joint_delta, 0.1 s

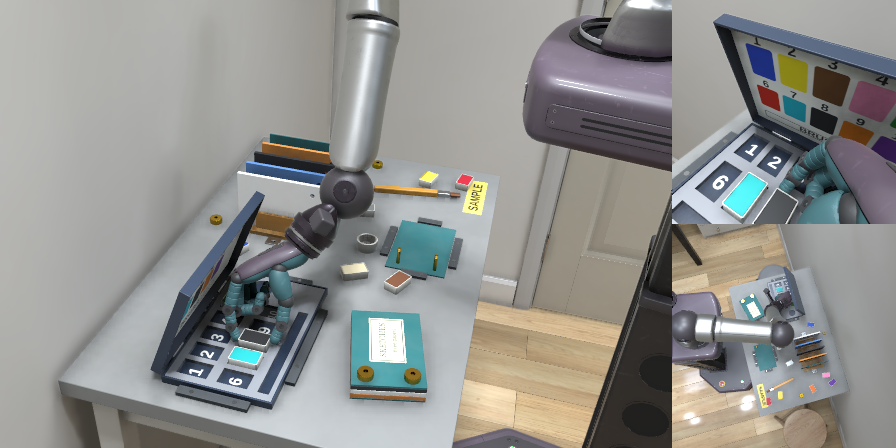R joints 9 97 30 94 -27 -32 -5, 431 279 25, -18 45 -87, 92 38 1, 25, tips 16 19 125, 15 74 126, 7 44 69, -10 41 61, -22 40 56. Torso joints 903. Base. Camera 27 931 705, 34 -77 -54, -90 -43 4

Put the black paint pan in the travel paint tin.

R500501500499500498500499t500499500i500501500m500500501r500500500l500500500 B500500500
